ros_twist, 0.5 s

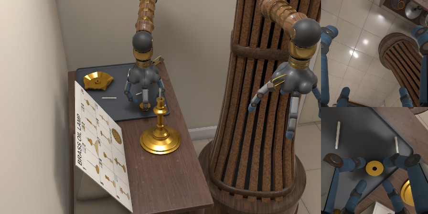R 255 -533 58, 0 0 -100, 97 23 0, 62, tips 0 -40 179, 40 0 178, 0 41 179, -41 0 179. L 533 -13 289, 0 0 -100, 0 -100 0, 195, tips 0 110 179, 110 0 179, 0 -110 179, -110 0 179. Base. Camera 1589 -261 1134, -76 -12 -63, -15 99 0

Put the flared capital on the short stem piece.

right_twist: {linear: {x: -0.002, y: 0.000, z: -0.056}, angular: {x: 0.00, y: 0.00, z: 0.00}}
right_gripper: {position: 0.062}
right_thumb: {thumb_x: 0.000, thumb_y: 0.000, thumb_z: 0.000}
right_index: {index_x: 0.000, index_y: 0.000, index_z: 0.000}
right_middle: {middle_x: 0.000, middle_y: 0.000, middle_z: 0.000}
right_ring: {ring_x: 0.000, ring_y: 0.000, ring_z: 0.000}
left_twist: {linear: {x: 0.000, y: 0.000, z: 0.000}, angular: {x: 0.00, y: 0.00, z: 0.00}}
left_gripper: {position: 0.195}
left_thumb: {thumb_x: 0.000, thumb_y: 0.000, thumb_z: 0.000}
left_index: {index_x: 0.000, index_y: 0.000, index_z: 0.000}
left_middle: {middle_x: 0.000, middle_y: 0.000, middle_z: 0.000}
left_ring: {ring_x: 0.000, ring_y: 0.000, ring_z: 0.000}
cmd_vel: {linear: {x: 0.000, y: 0.000}, angular: {z: 0.000}}
